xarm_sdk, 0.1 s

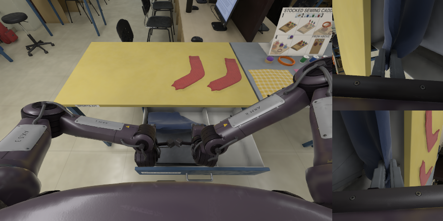R 426 -135 164, 82 -1 -57, 57 0 82, 7. L 425 66 163, 83 0 -56, -56 0 -83, 7. Base. Head 0 55. Camera 127 0 739, 57 0 -82, 0 -100 0
right.set_servo_cartesian([425.5, -135.3, 164.5, 124.5, 0.0, 89.6])
right.set_gripper_position(57)
left.set_servo_cartesian([425.1, 66.0, 163.0, -124.1, 0.0, -90.2])
left.set_gripper_position(56)
base.move(0.0, 0.0, 0.0)
head.move(0.0, 55.1)

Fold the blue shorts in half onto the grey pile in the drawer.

right.set_servo_cartesian([423.9, -135.4, 164.3, 124.5, 0.0, 89.5])
right.set_gripper_position(40)
left.set_servo_cartesian([423.4, 65.7, 162.6, -124.5, 0.1, -90.3])
left.set_gripper_position(3)
base.move(0.0, 0.1, 0.0)
